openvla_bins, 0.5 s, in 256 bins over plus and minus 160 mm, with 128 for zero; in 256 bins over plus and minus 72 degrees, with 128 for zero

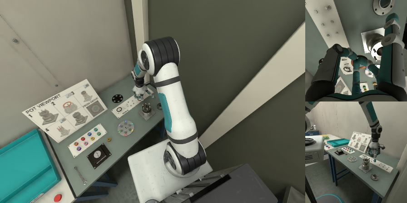R -90 -36 964, 1 56 83, -40 76 -51, 4, tips 0 -10 133, 100 -33 140, 7 9 132, -5 7 132, -100 -33 140. Camera 885, 0 -60 -80

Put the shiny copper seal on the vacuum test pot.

153 158 95 128 120 117 0 128 128 128 128 128 128 129 128 128 128 128 128 128 128 128
